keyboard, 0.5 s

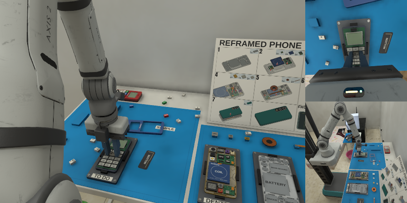R -147 484 490, -1 100 0, 97 1 -26, 19. Camera 518, -3 54 84, 100 6 0

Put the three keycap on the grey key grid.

> d7 r16 w9 z2
